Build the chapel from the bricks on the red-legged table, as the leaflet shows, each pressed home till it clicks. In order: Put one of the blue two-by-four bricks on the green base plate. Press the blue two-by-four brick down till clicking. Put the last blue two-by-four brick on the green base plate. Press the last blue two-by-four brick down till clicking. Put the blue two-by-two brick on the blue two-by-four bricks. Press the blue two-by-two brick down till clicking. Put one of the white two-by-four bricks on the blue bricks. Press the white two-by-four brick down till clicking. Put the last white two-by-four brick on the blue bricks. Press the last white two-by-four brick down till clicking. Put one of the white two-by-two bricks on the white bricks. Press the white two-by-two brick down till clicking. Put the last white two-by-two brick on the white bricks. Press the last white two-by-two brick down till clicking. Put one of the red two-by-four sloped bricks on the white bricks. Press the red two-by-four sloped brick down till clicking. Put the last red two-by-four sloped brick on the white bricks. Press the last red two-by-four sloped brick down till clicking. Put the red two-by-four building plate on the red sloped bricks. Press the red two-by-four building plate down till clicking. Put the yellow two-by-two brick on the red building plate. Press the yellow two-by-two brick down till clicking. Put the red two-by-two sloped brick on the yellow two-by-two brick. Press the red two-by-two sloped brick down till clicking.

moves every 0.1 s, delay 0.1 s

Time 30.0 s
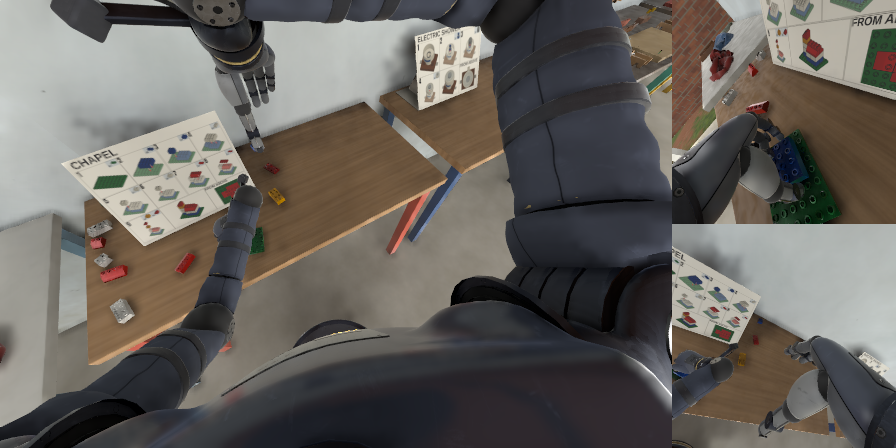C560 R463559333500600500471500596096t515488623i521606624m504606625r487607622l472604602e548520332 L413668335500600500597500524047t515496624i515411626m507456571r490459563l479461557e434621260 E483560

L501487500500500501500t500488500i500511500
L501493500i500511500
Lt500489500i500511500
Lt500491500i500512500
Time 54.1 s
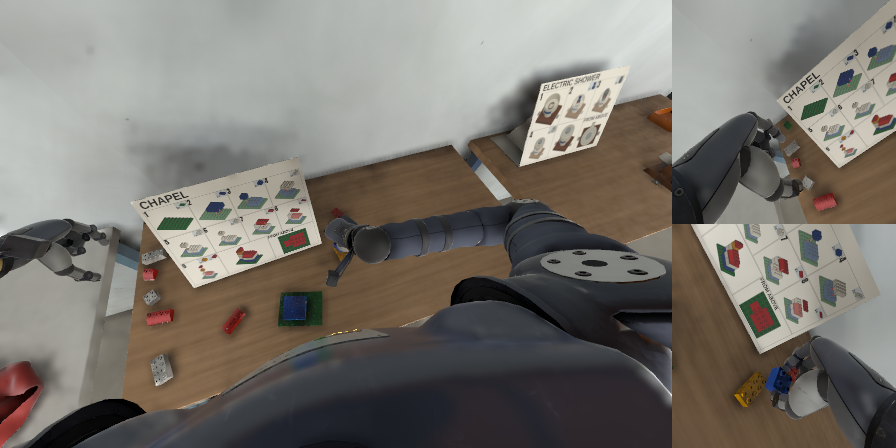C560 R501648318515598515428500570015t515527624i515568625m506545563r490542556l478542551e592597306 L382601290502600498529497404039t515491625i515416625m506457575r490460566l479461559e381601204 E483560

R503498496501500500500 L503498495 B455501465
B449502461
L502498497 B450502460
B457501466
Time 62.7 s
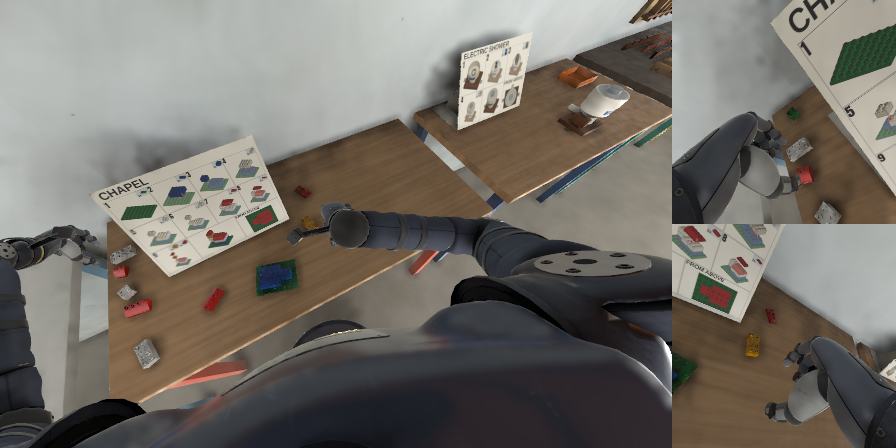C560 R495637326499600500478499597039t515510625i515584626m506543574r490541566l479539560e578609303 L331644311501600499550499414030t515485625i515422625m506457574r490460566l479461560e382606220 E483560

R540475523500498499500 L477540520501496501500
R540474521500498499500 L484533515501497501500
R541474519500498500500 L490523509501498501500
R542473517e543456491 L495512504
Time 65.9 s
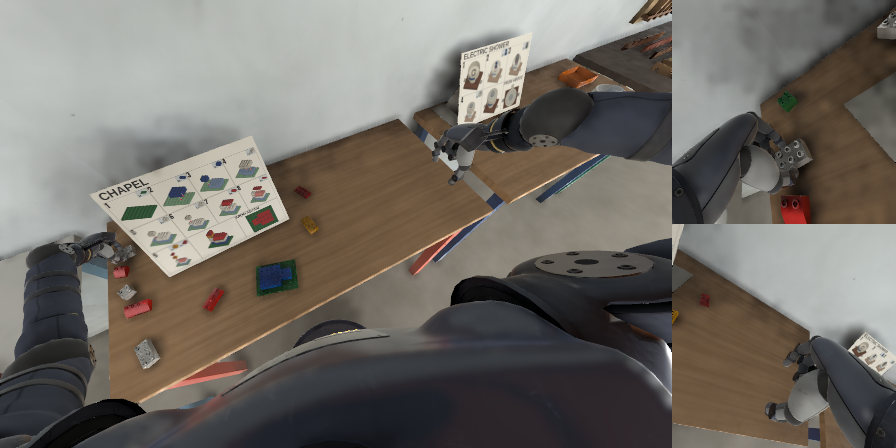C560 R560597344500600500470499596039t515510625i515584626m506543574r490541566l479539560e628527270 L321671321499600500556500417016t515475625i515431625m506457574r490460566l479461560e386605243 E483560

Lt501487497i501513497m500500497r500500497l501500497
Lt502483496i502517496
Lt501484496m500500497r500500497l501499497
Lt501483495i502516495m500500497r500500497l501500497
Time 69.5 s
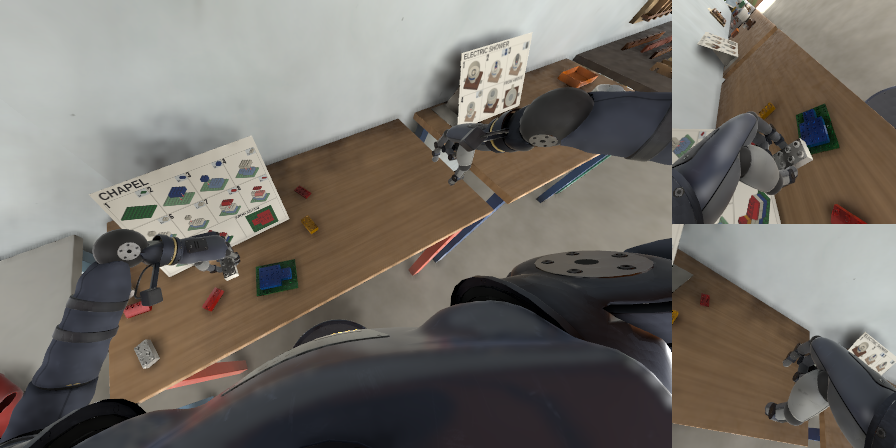C560 R560597344500600500470499596039t515510625i515584626m506543574r490541566l479539560e628527270 L427644300500600500411500454014t515473624i516432625m506455563r490458556l478458551e388611216 E483560

L536532501501517500500
L525528499500514500500
L514521498500510499500
L506511499500505499500
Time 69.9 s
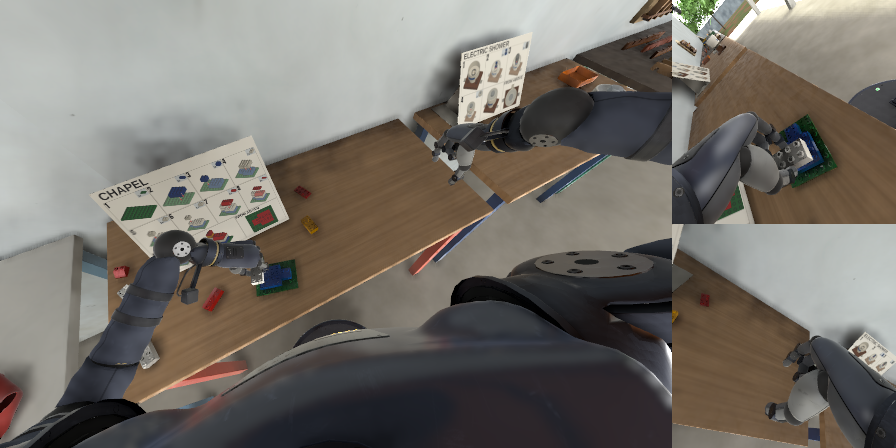C560 R560597344500600500470499596039t515510625i515584626m506543574r490541566l479539560e628527270 L440656300499600500403499476014t515473624i516432625m506455563r490458556l478458551e394616222 E483560

hold
hold
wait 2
L500501501500499500500
R500500500 L501502501500497500500
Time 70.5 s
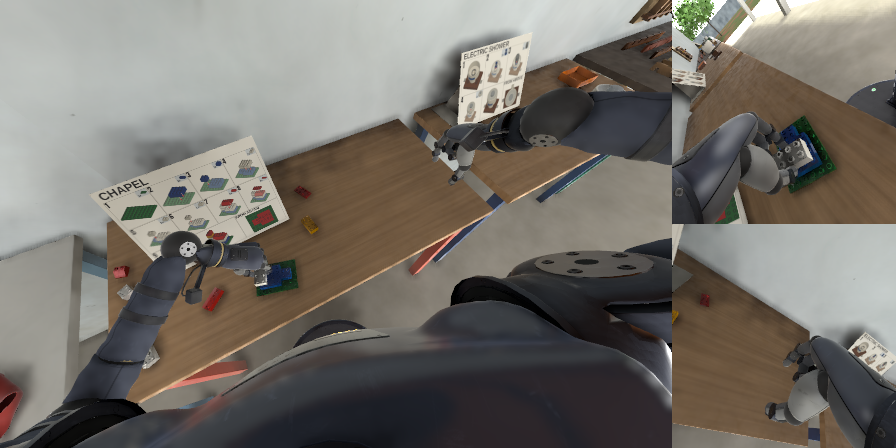C560 R560597344500600500470499596039t515510625i515584626m506543574r490541566l479539560e628527270 L442658300500600500402500479014t515473624i516432625m506455563r490458556l478458551e396617223 E483560

L501505501e506504498
L500509501
L500510500
L500510500
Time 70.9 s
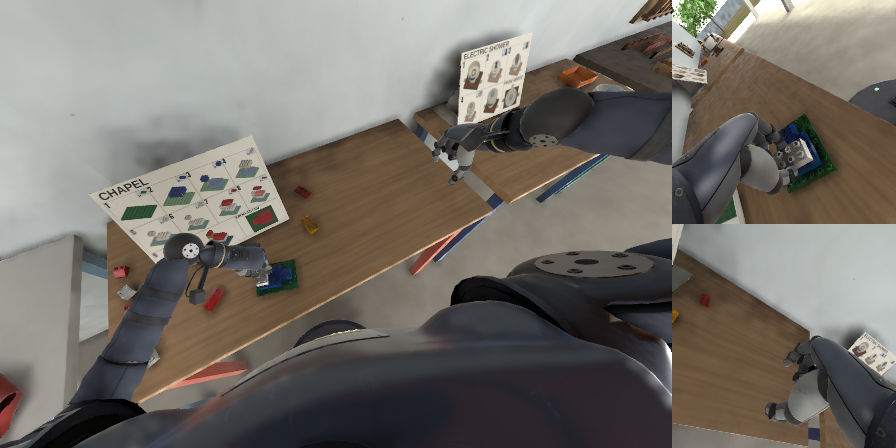C560 R560597344500600500470499596039t515510625i515584626m506543574r490541566l479539560e628527270 L442660301500600500403500476014t515473624i516432625m506455563r490458556l478458551e397618223 E483560

L500508500
L500505500t503483495i502516495r500499500
L500503500
L500503500
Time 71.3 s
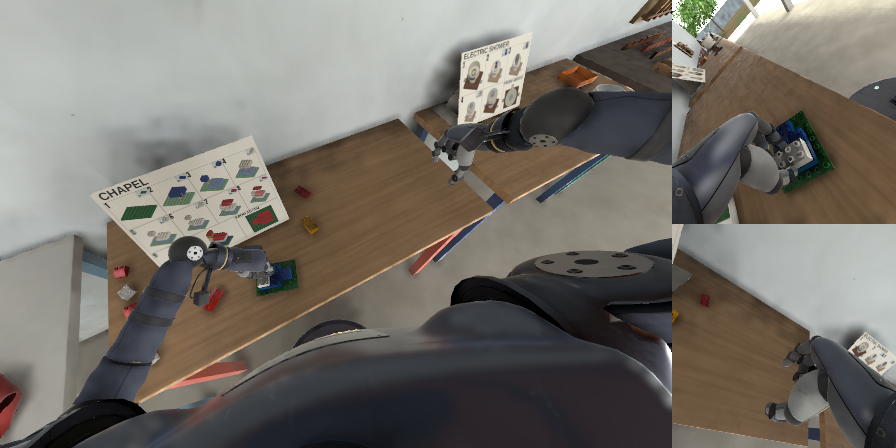C560 R561597344500600500470499596039t515510625i515584626m506543574r490541566l479539560e628527270 L442664301500600500403500476014t515473624i515433625m506455563r490458556l478458551e398618222 E483560

hold
hold
L500499499
L500497499
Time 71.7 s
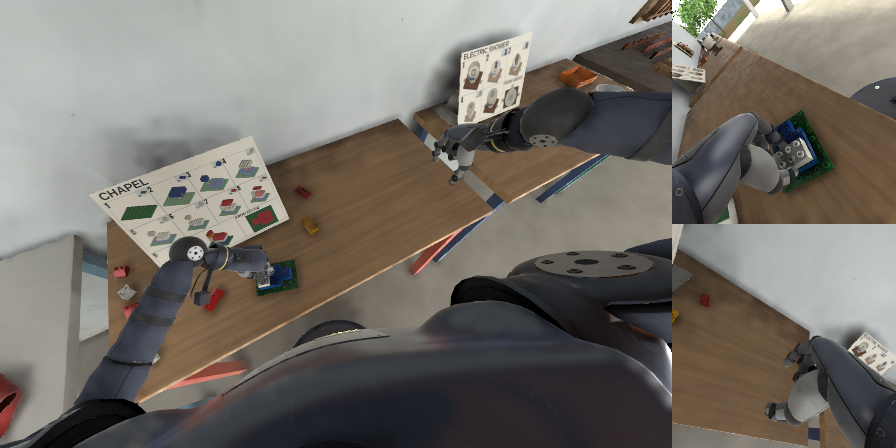C560 R560597344500600501470499596039t515510625i515584626m506543574r490541566l479539560e628527270 L442664301500600500403500476015t515474624i515433625m506455563r490457556l478458551e398619223 E483560

L500497500500502501500
L500498500500503500500
L500501499500502500500
L500503500
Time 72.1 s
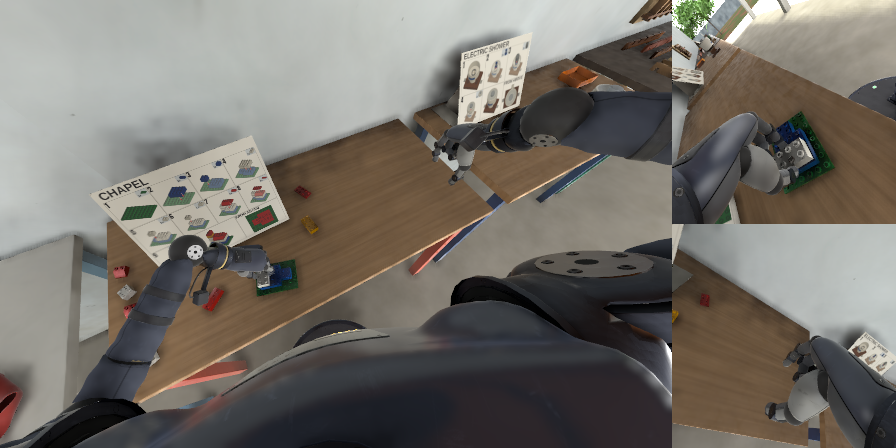C560 R560597344500600500470499596039t515510625i515584626m506543574r490541566l479539560e628527270 L442663301500600500402500478015t516474624i515433625m506455563r490457556l478458551e398618223 E483560

L500503500t501482496
L500503500
hold
hold
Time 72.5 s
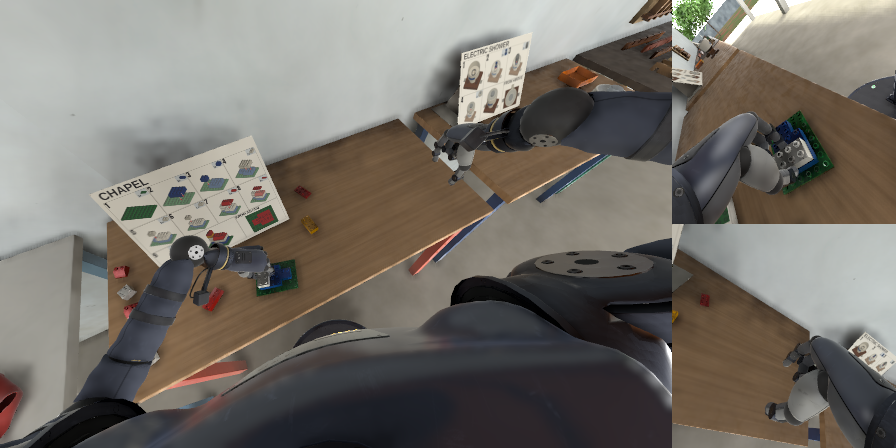C560 R560597344500600500470499596039t515510625i515584626m506543574r490541566l479539560e628527270 L442664301500600500402500479015t515474625i515433625m506455563r490457556l478458551e398618223 E483560

hold
L500501500t500487496i501512497
L500500500t500496499i500504499
Lt500501500i500499500
Lt500502500i500498500
Lt500503500i500497500
Lt500504500i500496500
hold
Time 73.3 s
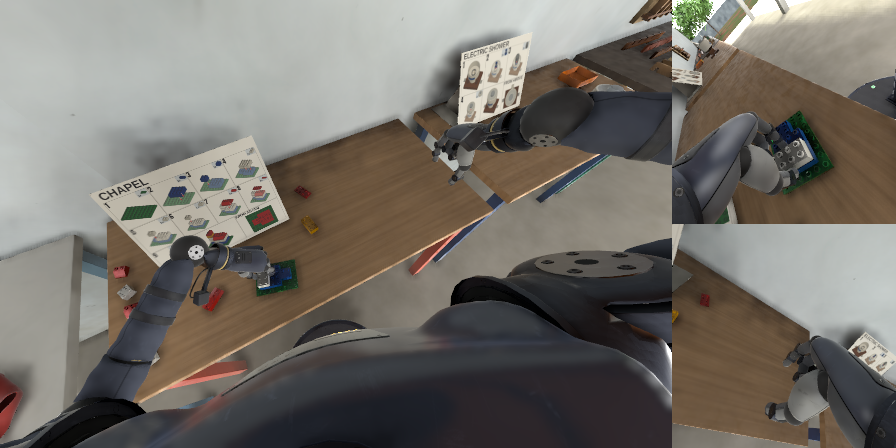C560 R560597344500600500470499596039t515510625i515584626m506543574r490541566l479539560e628527270 L442664301500600500402500479020t515477625i515430625m506455563r490457556l478458551e398618223 E483560

Lt500503500i500499500m500501505r500501502l500502504
Lt500501500m500500506r500502506l500501503
L500498500i500500501m500500506r500501504l501502506
L500490499i500499500m500500506l501500503
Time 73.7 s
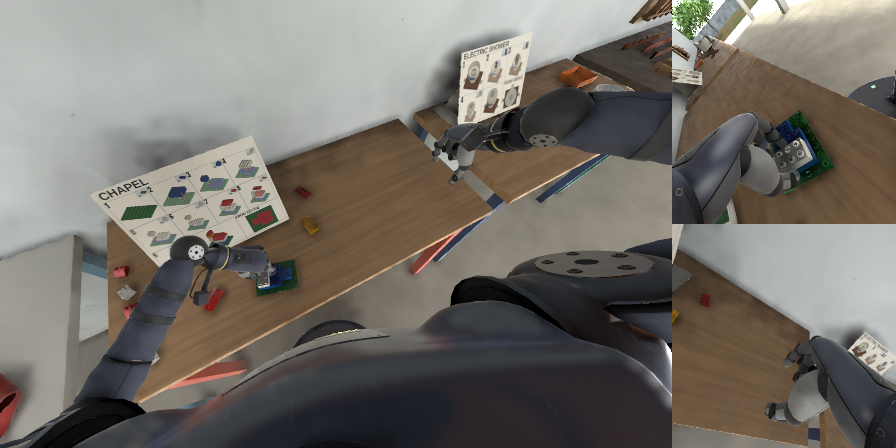C560 R560597344500600500470499596039t515510625i515584626m506543574r490541566l479539560e628527270 L442664301500600500402500479023t515480625i515428625m506456567r490458559l478459553e398618223 E483560

L499482499m500501504r500500502l500500503
L495487499m500501504l500500502
L490495499m500500502r500500502
L485499498m500500501r500500502
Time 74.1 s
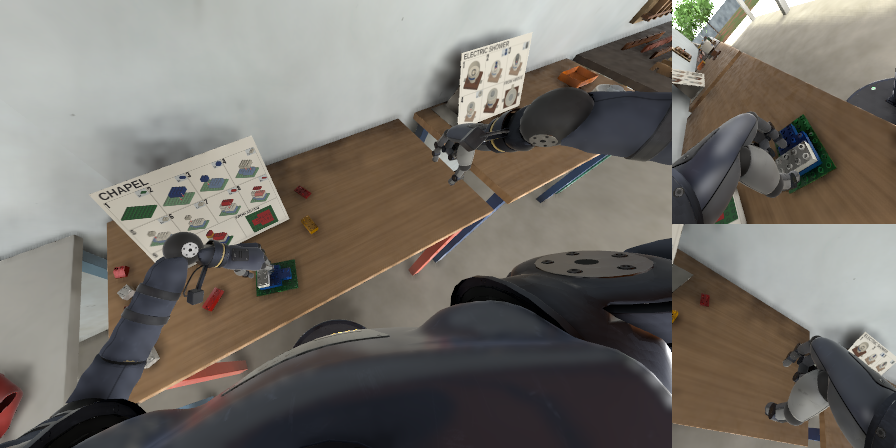C560 R560597344500600500470499596039t515510625i515584626m506543574r490541566l479539560e628527270 L441659300500600500402500479023t515480625i515427625m506456573r490459562l478460557e396617223 E483560

L483500497r500500502l500500501
L489503498r500500502
L497506499
L501509500r500501501l501501501
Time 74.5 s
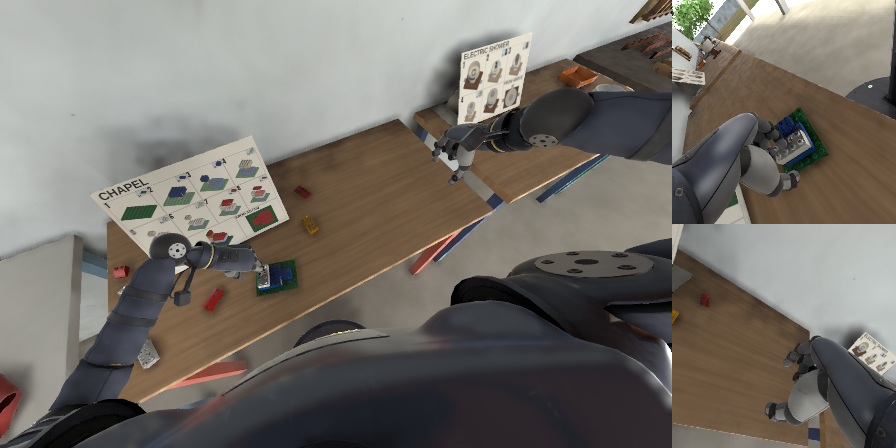C560 R561597344500600500470499596039t515510625i515584626m506543574r490541566l479539560e628527270 L435660300500600500402500479023t515480625i515426625m506456574r490459565l478460559e394615221 E483560

L501511500r500501501
L499513500
L498516499i500498501
L497518499
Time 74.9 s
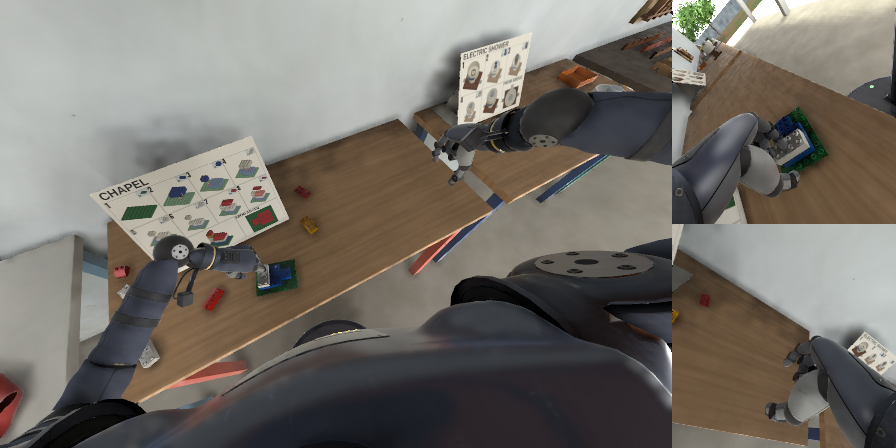C560 R560597344499600501470499596039t515510625i515584626m506543574r490541566l479539560e627527271 L436662300501600501402501479023t515480625i515428624m506456574r490460566l479461560e394616222 E483560

L497519499
Li499495503
Li499493503
hold
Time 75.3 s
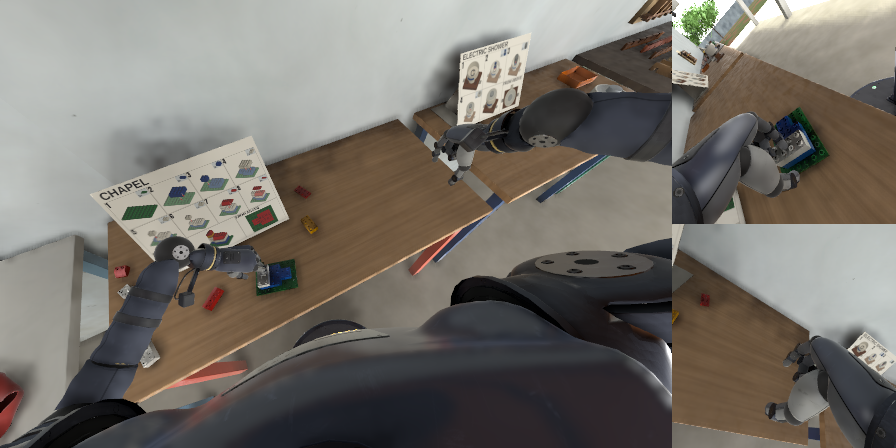C560 R560597344499600501470499596039t515510625i515584626m506543574r490541566l479539560e627528271 L436662301503600502402503479021t515480625i516431623m506456574r490460566l479461560e394616222 E483560

Li498490503
L495517498498499504500
L495509498i498489504
L496500499i498488503
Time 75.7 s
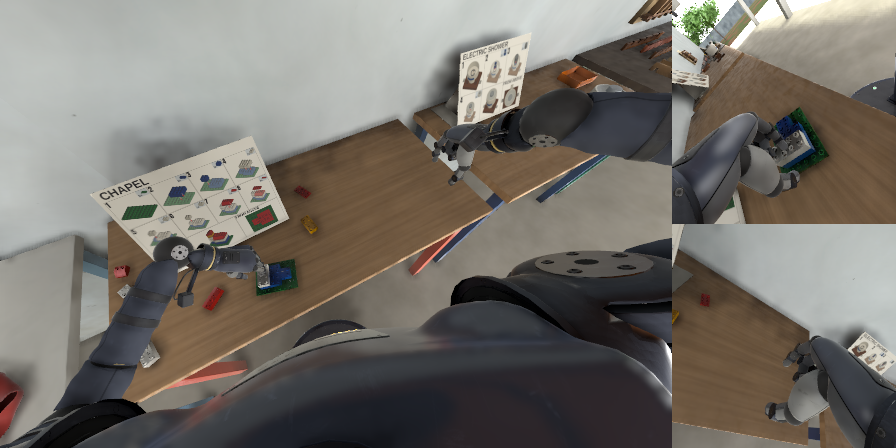C560 R560597344499600501470499596039t515510625i515584626m506543574r490541566l479539560e627528271 L436662301503600502402503479021t515480625i515430625m506456574r490460566l479461560e394616222 E483560

L498489500
L500480500499499502500e498498501
L495481495500493501500i501503499
L490490489500487501500t500515500i501492498
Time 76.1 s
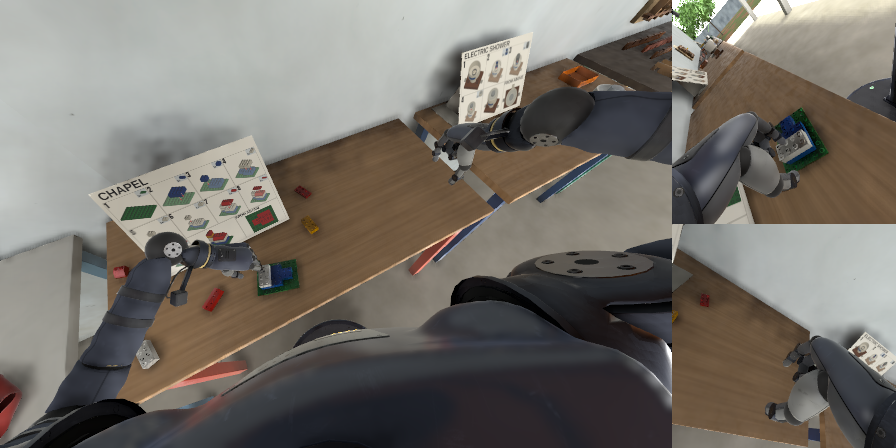C560 R561597344500600500470500596039t515510625i515584626m506543574r490541566l479539560e628527269 L435656299500600500403500477027t515480625i514419627m507456574r490460566l479461560e393615221 E483560

L485495486500484500500t500521500i501485498
L482497486500483500500
L481499486500482500500
L482499485500481500500
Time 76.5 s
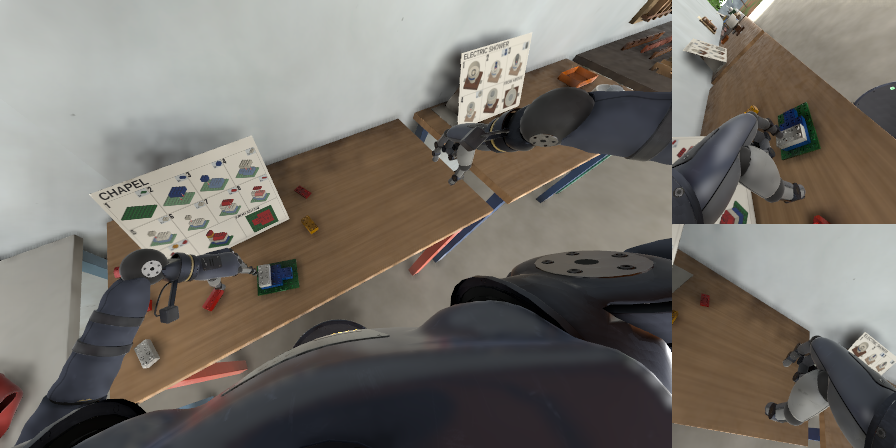C560 R561597344500600500470499596039t515510625i515584626m506543574r490541566l479539560e628527270 L428654294500600500412500453053t515499625i515406625m506456574r490460566l479461560e391612210 E483560

L481500484500482500500
L481501484500482501500e505492468
L480502484500482501500e508493469
L480502484500482500500e510493469
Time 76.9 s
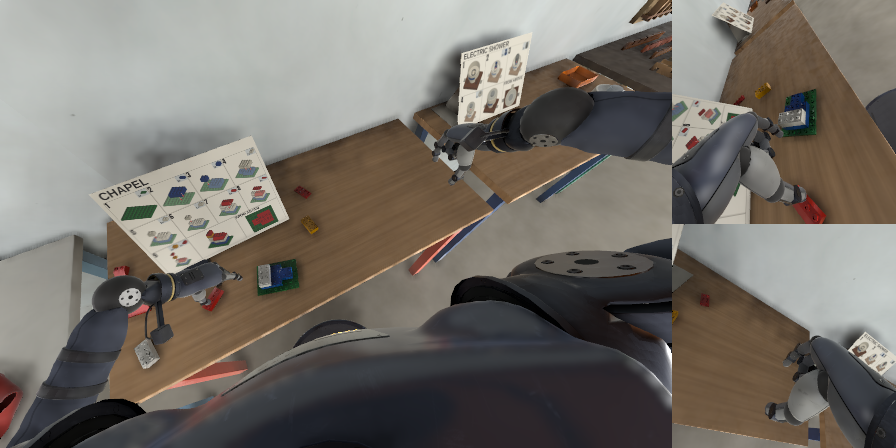C560 R560597344499600500470499596039t515510625i515584626m506543574r490541566l479539560e628527270 L420654287500600500428500430055t515501625i515405625m506456574r490460566l479461560e391608195 E483560

L480502484500482500500
L481502485500482500500
L481502485500482500500
L481502484500482501500
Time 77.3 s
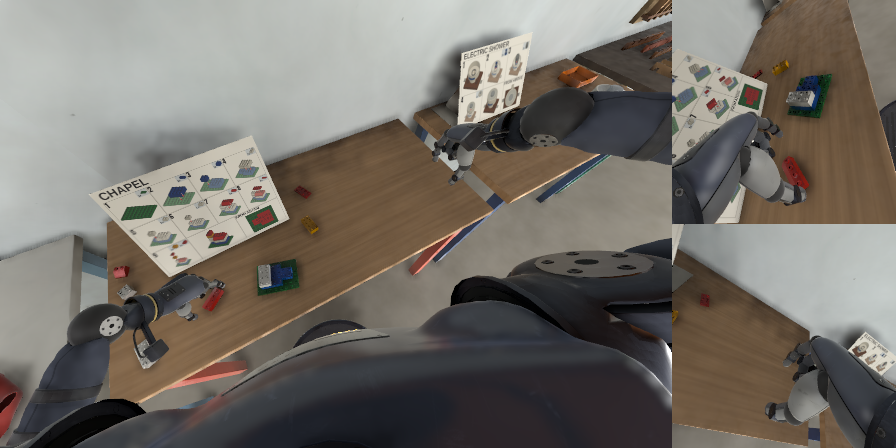C560 R560597344499600500470499596039t515510625i515584626m506543574r490541566l479539560e628527270 L411655280500600500450500413055t515501625i515405625m506456574r490460566l479461560e396605182 E483560

L481502484500482501500
L481502484500482500500
L481502485500482500500
L482502485500482501500
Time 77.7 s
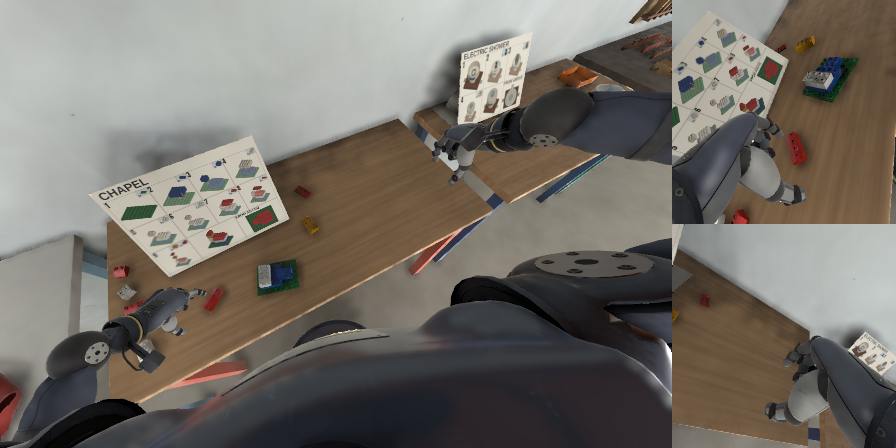C560 R560597344500600500470499596039t515510625i515584626m506543574r490541566l479539560e628527270 L402655273500600501476501403055t515501625i515405625m506456574r490460566l479461560e405603172 E483560

L481502485500482501500e527504488
L481502484499482500500
L481503484499481500500
L480503485500481500500
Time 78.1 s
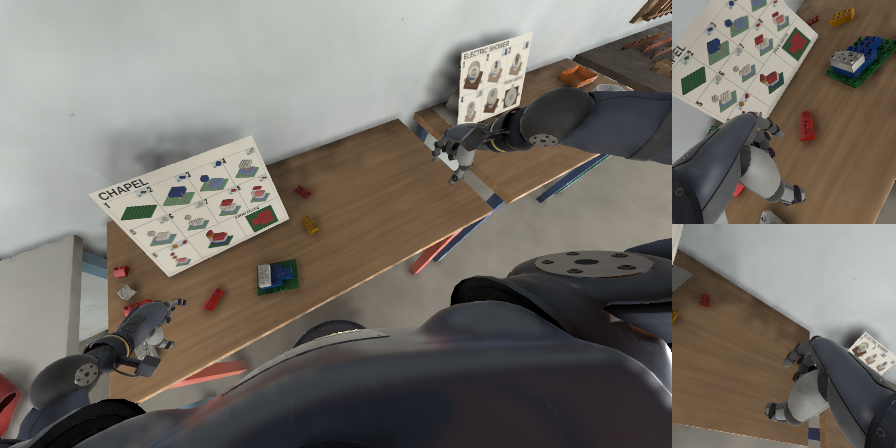C560 R560597344499600500470499596039t515510625i515584626m506543574r490541566l479539560e628527270 L393656265500600500507500400055t515501625i515405625m506456574r490460566l479461560e418605166 E483560

L480503485500482501500
L480503485500482501500
L481503485500482500500
L481503485500482500500
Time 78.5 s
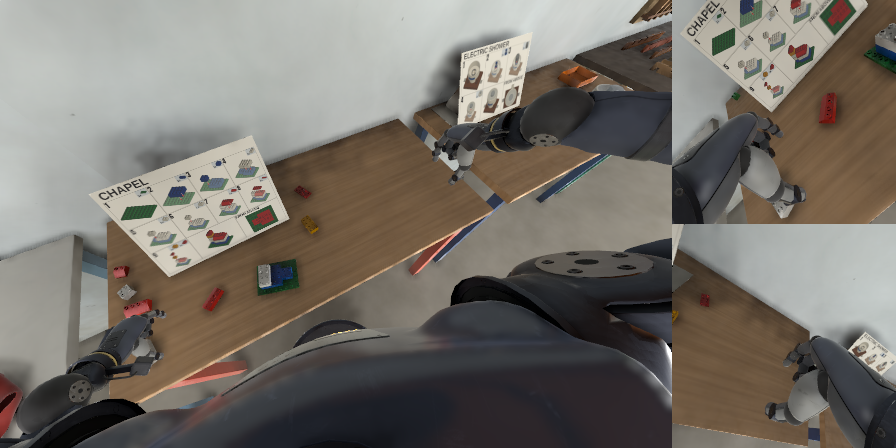C560 R560597344500600500470499596039t515510625i515584626m506543574r490541566l479539560e628527270 L385657259500600501532501405055t515501625i515405625m506456574r490460566l479461560e426606165 E483560

L482504486500482500500
L482504486500482500500
L483505486499482501500
L484505486499482501500e510503503
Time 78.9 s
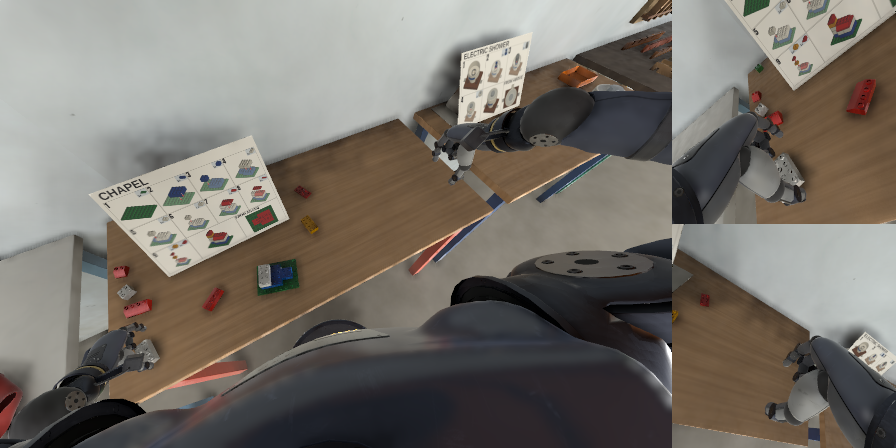C560 R561597344500600500470499596039t515510625i515584626m506543574r490541566l479539560e628527270 L377659252500600500559500419055t515501625i515405625m506456574r490460566l479461560e437611167 E483560

L488504489500486500500e502498498
L492503492500491500500e500498498
L496502495500495500500e501500499
hold
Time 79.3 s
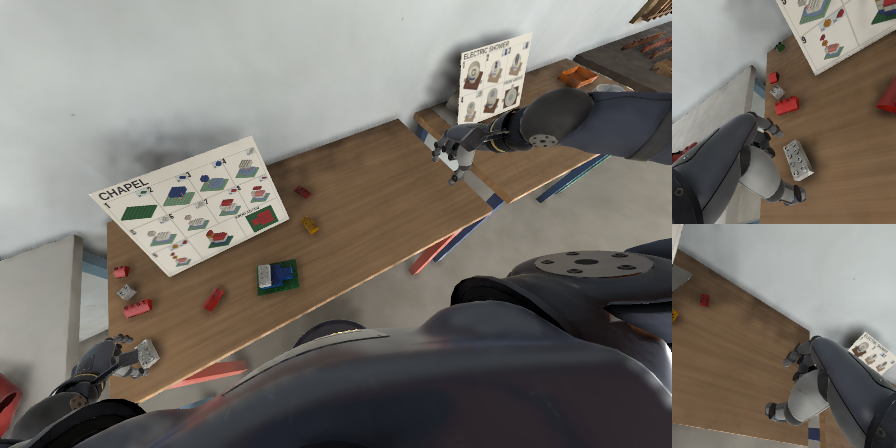C560 R560597344500600500470499596039t515510625i515584626m506543574r490541566l479539560e628527270 L373661248500600500571500430055t515501625i515405625m506456574r490460566l479461560e438610167 E483560

hold
hold
L495506504
L491512506500501500500
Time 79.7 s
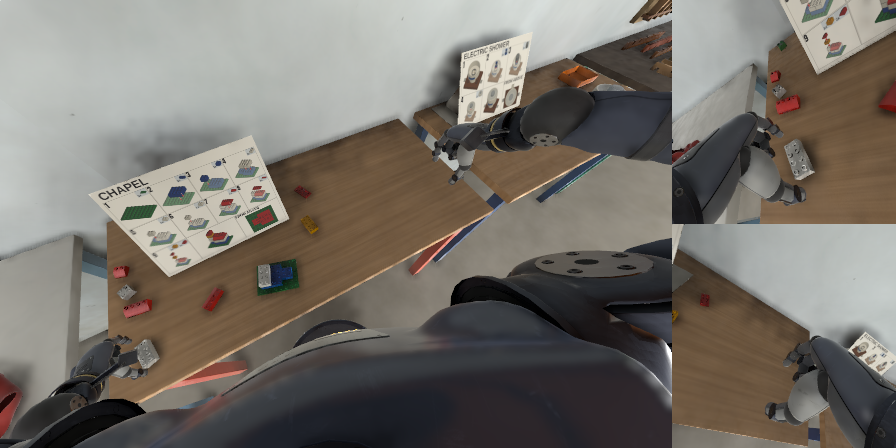C560 R560597344499600500470499596039t515510625i515584626m506543574r490541566l479539560e628527270 L372661248500600500571500430055t515501625i515405625m506456574r490460566l479461560e437610166 E483560

L493516505
L497517502
L500515500
L501512500500500501500
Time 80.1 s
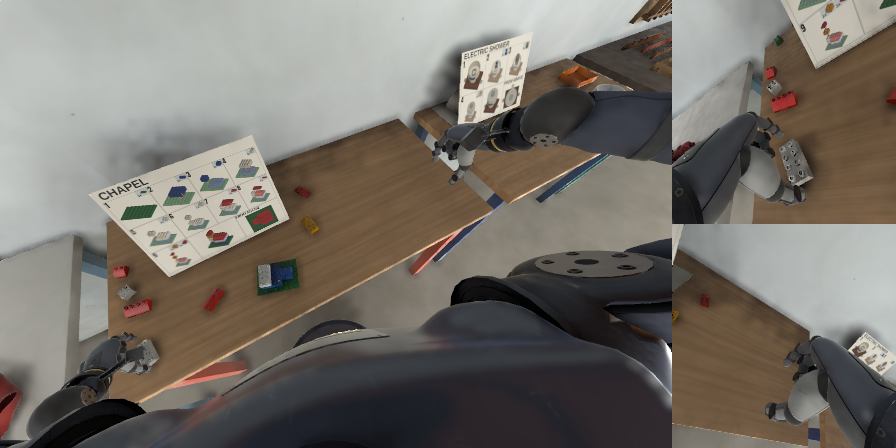C560 R561597344500600500470499596039t515510625i515584626m506543574r490541566l479539560e628527270 L370668250500600500570500429055t515501625i515405625m506456574r490460566l479461560e436612169 E483560

L501509500
L500505500
hold
hold
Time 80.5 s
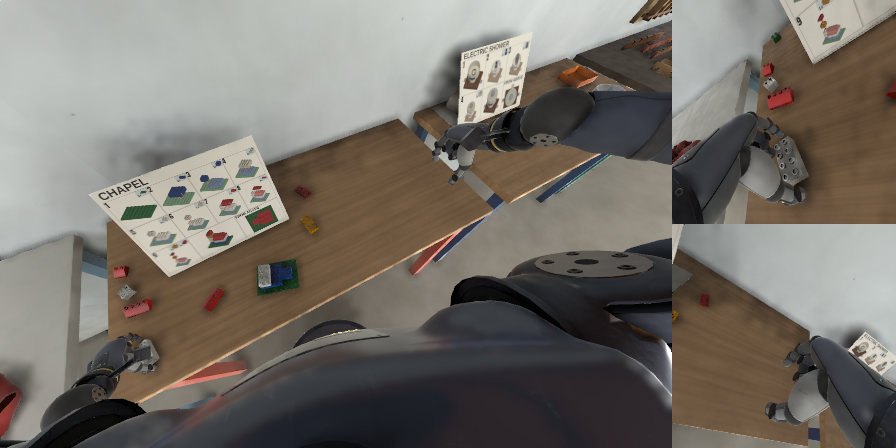C560 R560597344500600500470499596039t515510625i515584626m506543574r490541566l479539560e628527270 L370671250499600500570500429055t515501625i515405625m506456574r490460566l479461560e436613170 E483560

Lt500496500i500505500
Lt500489500i500513500
Lt500489500i500513500
Lt500491500i500505500
Lt500501500i500501500
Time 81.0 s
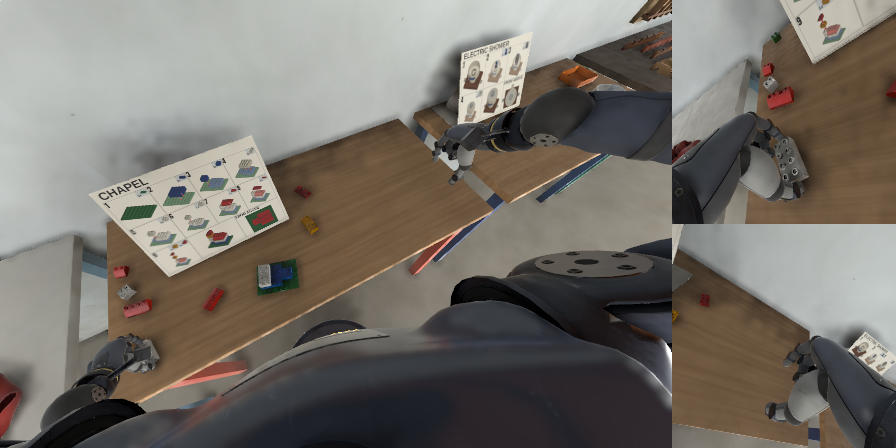C560 R560597344500600500470499596039t515510625i515584626m506543574r490541566l479539560e628527270 L370671250499600500570500429041t515493625i515416625m506456574r490460566l479461560e436613170 E483560

Lt501495500i501508500m500500499r500500499l500500499
Lt501489499i501515499m500500497r500500497l500500497
Lt501483499i502518498l501500497
Lt500483499m500500497r500500497
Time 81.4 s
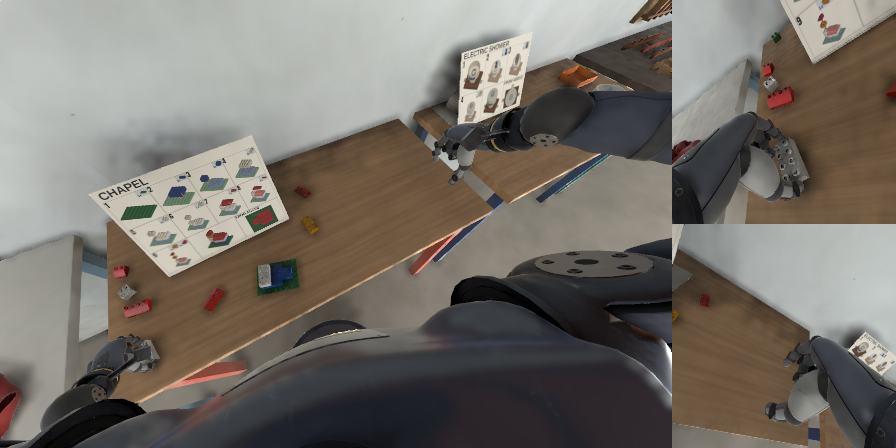C560 R560597344500600500470499596039t515510625i515584626m506543574r490541566l479539560e628527270 L370671250499600500570500429040t515492625i515418625m506456573r490460565l479461558e436613170 E483560

Lt500481499i501518498m500500497r500500497l501499497
Lt501481498m500500497
Lm500500497r500500497l500500498
Lm500500497r500500497l500500498
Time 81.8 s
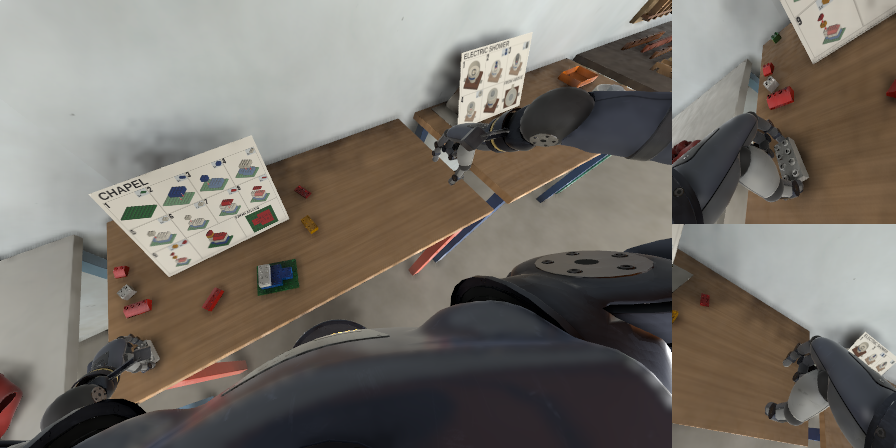C560 R560597344500600500470499596039t515510625i515584626m506543574r490541566l479539560e628527270 L370671250499600500570500429039t515492625i515419625m507456569r490460561l479460555e437613170 E483560

hold
L500495500m500500497r500499498l500499498
L501488502500501500500
L507480514500505500500
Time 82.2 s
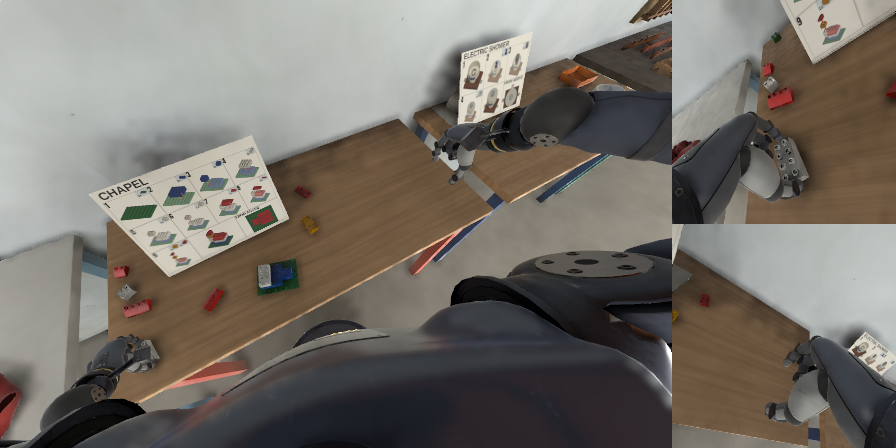C560 R560597344500600500470499596039t515510625i515584626m506543574r490541566l479539560e628527270 L370670250499600500570500429039t515491624i514418625m507456565r490460558l479460553e436613170 E483560

L515476527500510500500t500482498m500499498r499499499l500499499
L523475536500513500500
L528477538500514500500
L531481539500515500500r500499499
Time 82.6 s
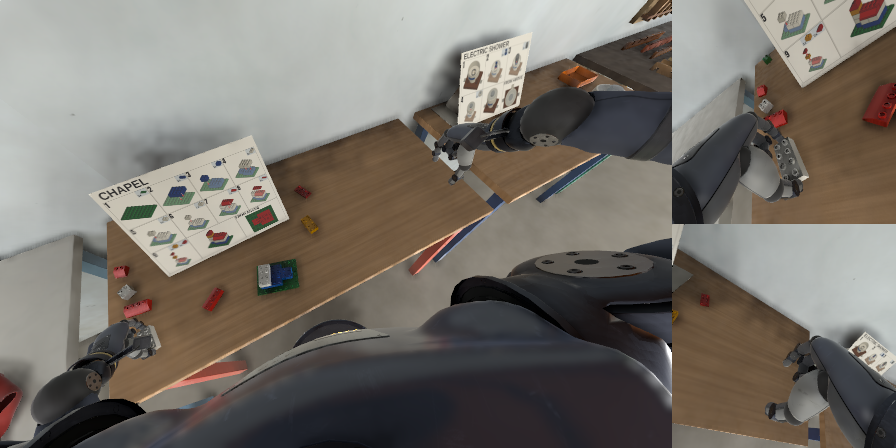C560 R560597344500600500470499596039t515510625i515584626m506543574r490541566l479539560e628527270 L376661260499600500561501421039t515491624i514418625m507455563r490459557l478459551e431613171 E483560

L533485540500515499500
L534490541500514499500
L534494541500512500500
L536498540500512500500
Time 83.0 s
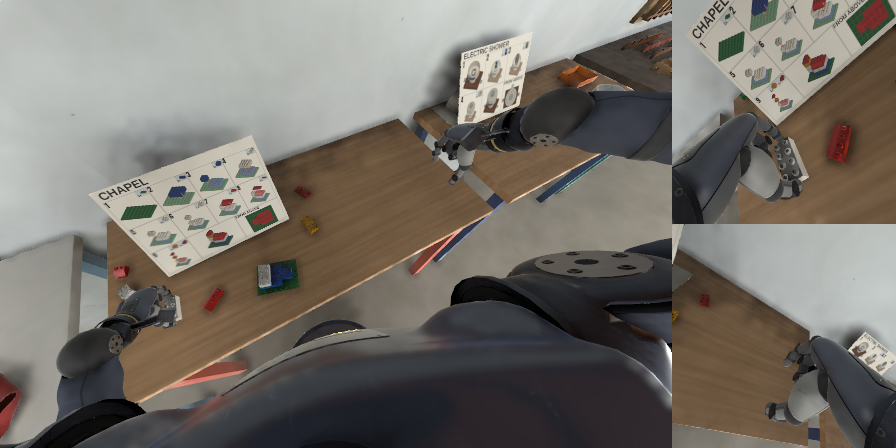C560 R560597344500600501470499596039t515510625i515584626m506543574r490541566l479539560e628527270 L393654280499600500540500408039t515491624i514418625m507455562r490458556l478459551e424619184 E483560

L538500539500512499500
L541500535500511499500
L544500529500510500500
L548500522500510500500
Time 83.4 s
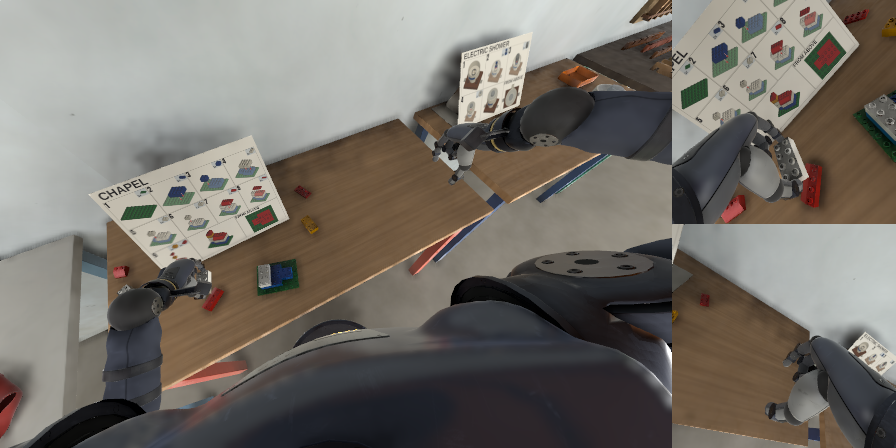C560 R561597344500600500470499596039t515510625i515584626m506543574r490541566l479539560e628527270 L408654294499600499525500403039t515491624i514418625m507455562r490458556l478459551e423624194 E483560

L551500517501510499500e519508517
L553500513501509499500e513505512
L553501509500506500500e505503510
L551506505500500500500e505502508
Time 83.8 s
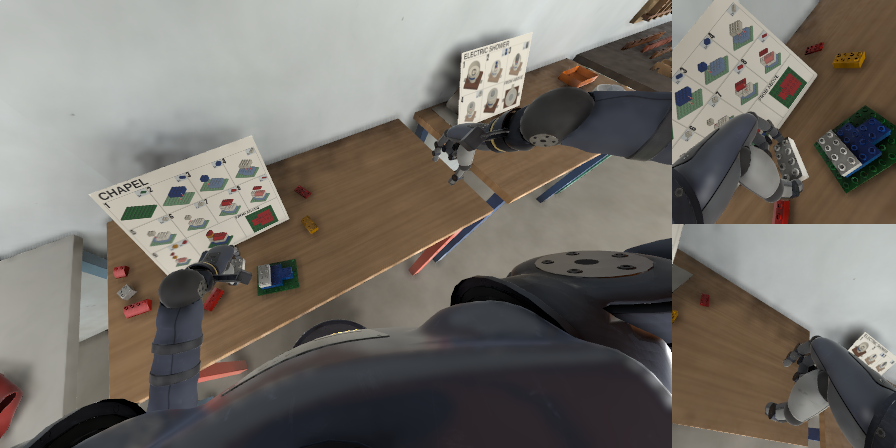C560 R560597344500600500470499596039t515510625i515584626m506543574r490541566l479539560e628527270 L430654303500600500511500401039t515491624i514418625m507455562r490458556l478459551e429628202 E483560

L547510502500494499500e507502506
L532509499500491499500e507502502
L516507497501492499500e507501499
L505505498500495499500e504500498
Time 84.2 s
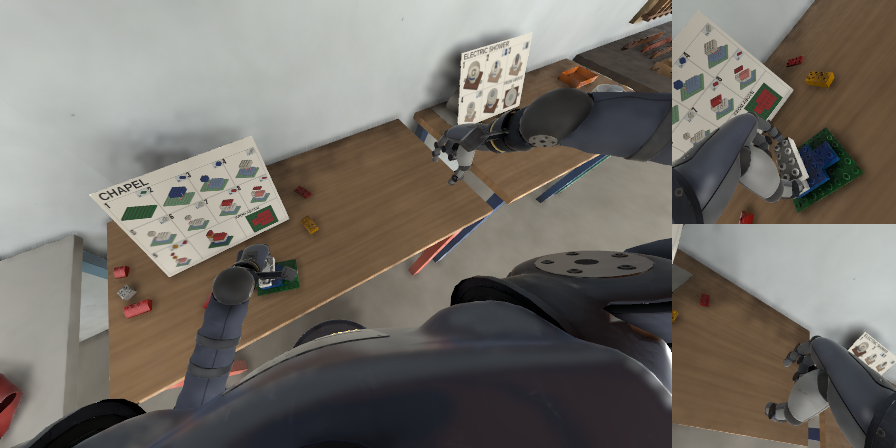C560 R560597344500600500470499596039t515510625i515584626m506543574r490541566l479539560e628527270 L449657304499600500517500401039t515491624i514418625m507455562r490458556l478459551e432629205 E483560

Le501500500
L499500500500500500500
hold
hold
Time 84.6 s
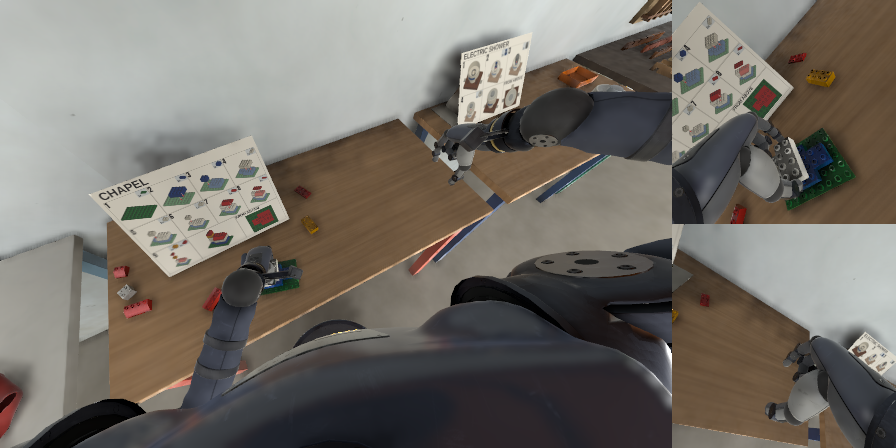C560 R561597344500600500470499596039t515510625i515584626m506543574r490541566l479539560e628527270 L450658303500600500521500402039t515491624i514418625m507455562r490458556l478459551e433629204 E483560

L502499500e496500501
L504500499e493499502
L502505500
L500510500
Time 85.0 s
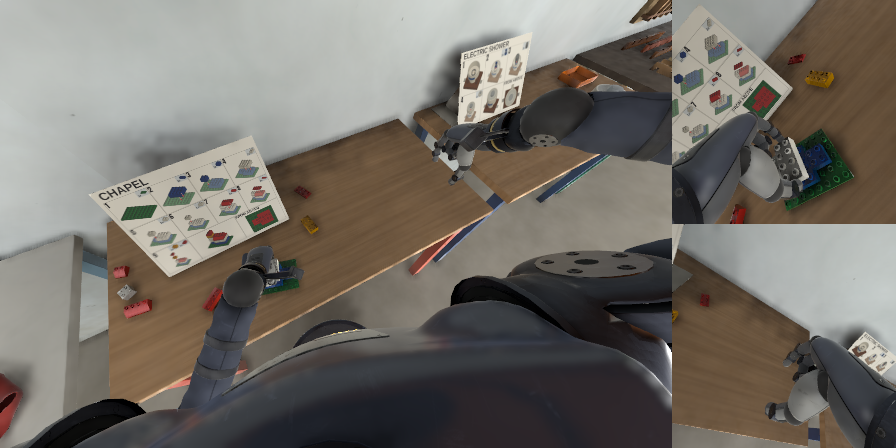C560 R560597344500600500470499596039t515510625i515584626m506543574r490541566l479539560e628527270 L451659303500600500521500402039t515491624i514418625m507455562r490458556l478459551e431629205 E483560

L499511499
L499510499501501500500
L499507500
L499504500500500500500
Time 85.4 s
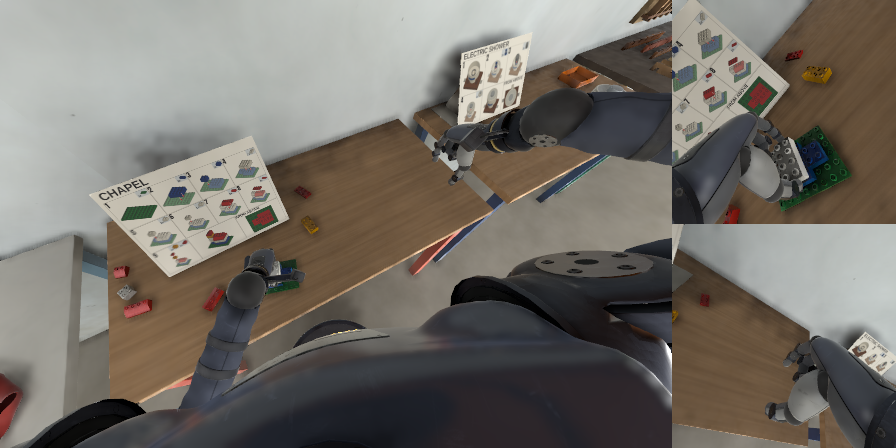C560 R560597344499600500470499596039t515510625i515584626m506543574r490541566l479539560e628527270 L451663303500600500520500402039t515491624i514418625m507455562r490458556l478459551e430628203 E483560

L499503500
L500503500
L500502500
hold
